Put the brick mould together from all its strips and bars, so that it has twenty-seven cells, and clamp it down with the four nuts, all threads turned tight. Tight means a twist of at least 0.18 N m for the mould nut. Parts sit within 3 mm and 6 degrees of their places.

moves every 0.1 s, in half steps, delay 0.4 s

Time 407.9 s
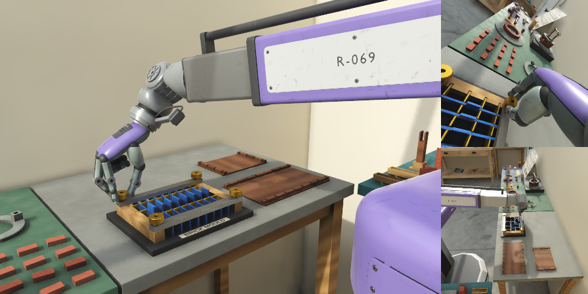C516 R450570423501600499407501463017t514531622i524563623m506563622r492529568l484531558e492516419

R503498500503602500500
R501498498503604500500t502514495i498492498
R500498500503606500500
R502498501502610497500t503512496
R502498501502612497500t504514495m499494498
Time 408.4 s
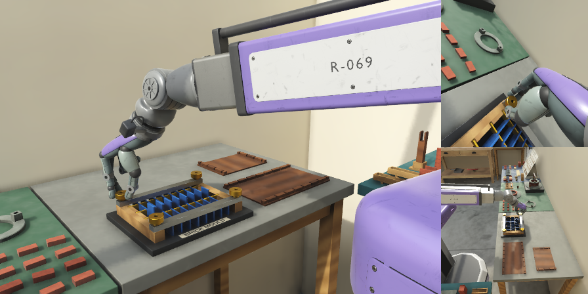C516 R450570423500600498417501556017t515531622i525563623m506563622r492529565l483531557e495515396

R502498501502612497500t504515495i498491498
R502498501500612497500
R502498501500612497500m500495498
R502496501500612497500t502509497i499495499m500497499
R502498501498612496500t500502500i500499500m500499500r500500499
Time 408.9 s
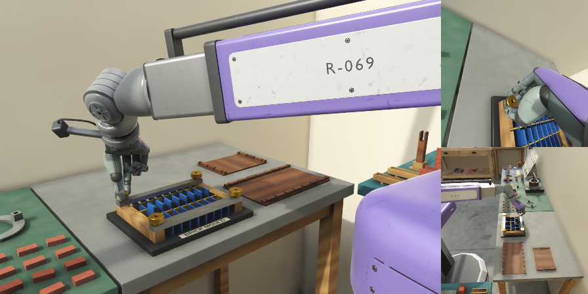C516 R450570422499600499489501599017t514531622i524563623m506563622r492529565l483531556e477516384

R502498501498580496500t500499500i500501500m500501500r500500501
R502496501498498496500i500501500m500501500r499500500
R503498500498426499500t501500500i500501500m500501500r500500499
R504498498500394500500t501500500i500502500m500501500r500500499
R503498500501388498500t500496500i500504500m500504500
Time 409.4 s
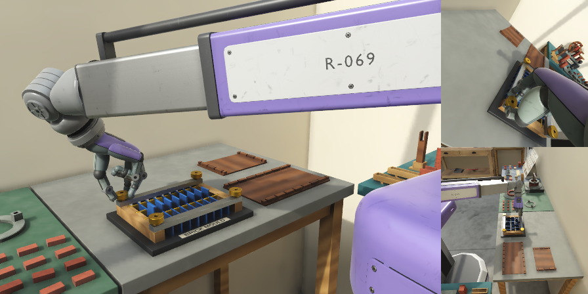C516 R450570422498600501583501555018t515530622i524564623m505563622r492529565l483531556e453516393

R503496500501386498500t500495499i500505500m500505500r500500503l500500502
R503496500500386500500i499504500l500500508
R504496498500388503500t500499499m501502500r500502508l500500506
R503498500500390503500t500501500r500502507l499501509
R504498501500392503500r500501505
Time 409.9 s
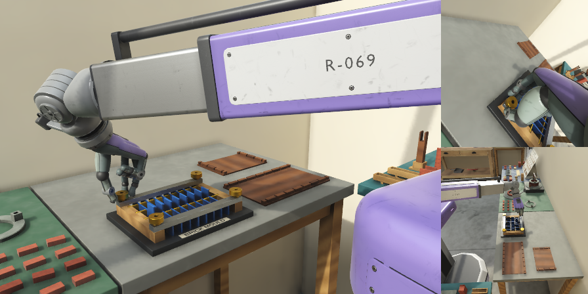C516 R450570423500600499546501589024t515527622i524566623m505566623r492528565l483531557e463516386

R503498502500394503500r499501505l500502507
R503498502500396503500l500501502
R503498502500398503500l500501502
R502498501499394502500l500500502
R502498501499390502500
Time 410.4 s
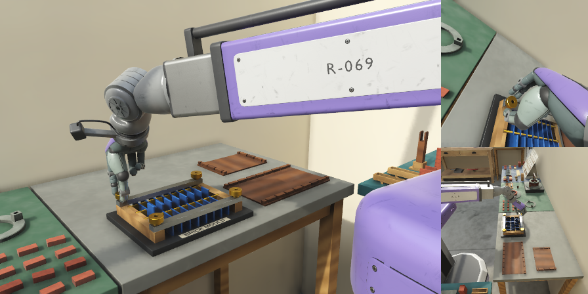C516 R450570422501600499451501587030t515525622i524570623m506570623r492530575l482531567e488515387

R500498500499386502500
R500498500499386502500
R502496501497386500500
R502496501497386500500
R502496501497386500500
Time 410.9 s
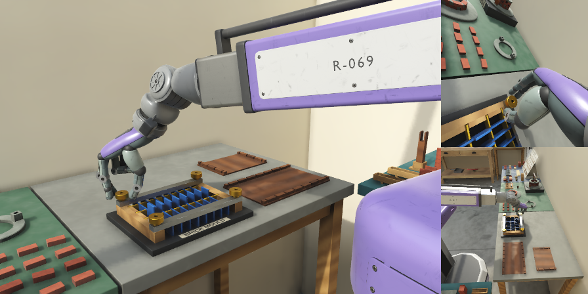C516 R451570422501600500402501521030t515525622i523570623m506570623r491531578l482532570e497516406

R502498501497386500500t500501500i500495499m500499500
R502498501497386498500t500504500i500492499m500495500
R500496500497394498500
R500496500497432498500t500504500m500495500
R502496501498472499500t500504500i500502500m500496500
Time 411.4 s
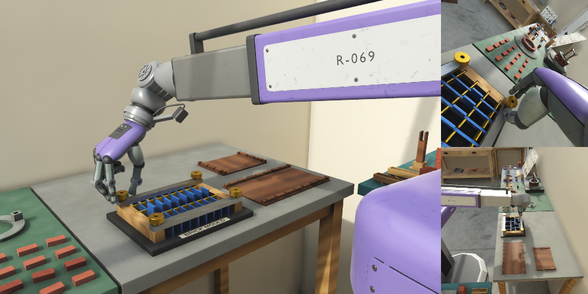C516 R450570422500600501437501423030t515525622i523570623m506570623r491531579l482532571e483516428

Rt499500500i500501500m500499500
Rt500505498i499497499m500497498r500500498l501500499
R503498500500508500500t501506498m500496498r501499496l502499496
R503498500500544500500t500505499m500497499
R503496500500584500500t500506499m500496499r500499496l502499496
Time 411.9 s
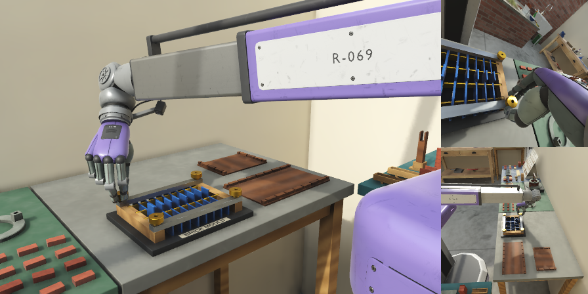C516 R450570423500600500502500400021t515529622i524565623m506565623r491531579l482532571e465517434

R503496500500606500500t501507498i500496500r500499496l501499496
R501498498500612500500t501508497i500495499m499494497r500499496l501499496
R503498500499614502500t501510497i499494499m499493498r500499496l501500496
R503498500500612503500t501511496m499493497r500499496l501500497
R503498500502610501500t502512496i499494499m500494498r500499496l501500497
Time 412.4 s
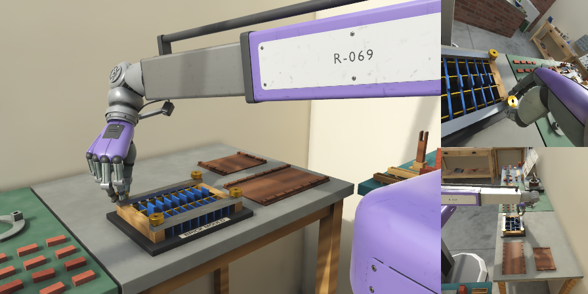C516 R450570423500600500473500404019t515531622i523565622m507566623r492530575l483531566e473517433

R503498500502612501500r500499496
R501498498502612501500r500499496l500500498
R501498498503612500500r500500496
R501498498503606500500
R501498498503604500500l500501499
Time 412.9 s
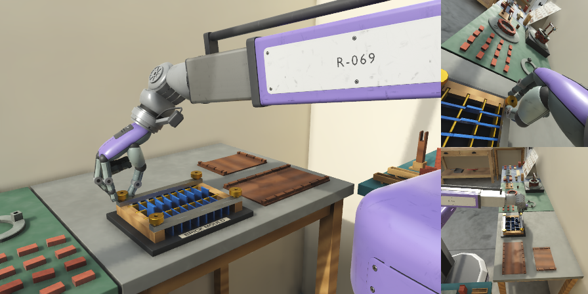C516 R450570423501600499408500462018t515531621i524564623m506564622r492529570l484530561e493516417

R500498500503602500500
R500498500503604500500m500495498r500500497
R502498501503608500500
R502498501503610500500
R502498501501612498500
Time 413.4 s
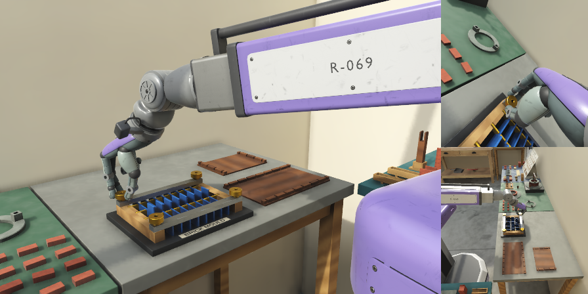C516 R451570422500600498417501556017t515531621i524563623m506564622r492528566l483530558e494516394

R502496501502614497500
R502496501501614496500
R502498501500614497500t502511496m500496499
R502498501500612497500t501505499i499498500m500498500r500500499
R502496501500608497500t501500500i500501500m500501500r500500501
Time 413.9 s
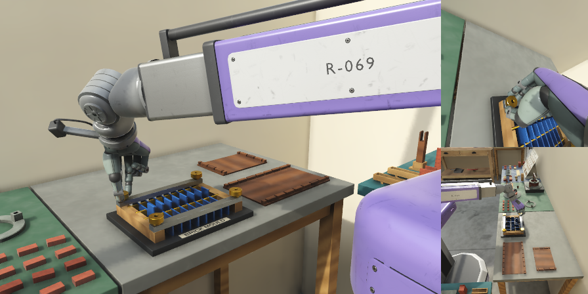C516 R450570422498600499506501600017t515531621i524563623m506563622r492528564l483531557e476516384

R502496501500548497500t501500500r499500500
R502498501498462499500t501500500i500501500r500500499
R503498500498408499500t500499500i500501500m500501500r500500499
R503498500501390498500t500498500i500503500m500502500
R503498500501386498500t499497500i500504500m500503500
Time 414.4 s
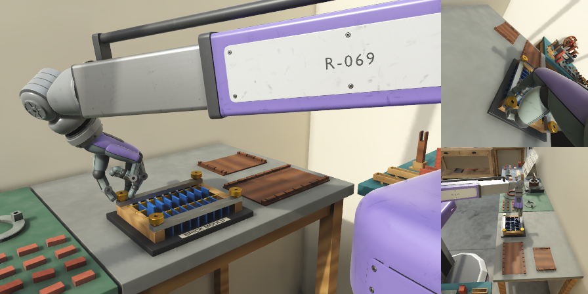C516 R450570422499600501582501557018t514530621i524563623m506564622r492528564l483531557e451516394

R504496498500388500500t499498499
R504496498500388500500r500500501l500500501
R503496500500388503500t500499500i500502500m500501500r500500504l500500506
R501498498500388503500m500502501r499502509l500499507
R503498500500390503500r499501506l499501507
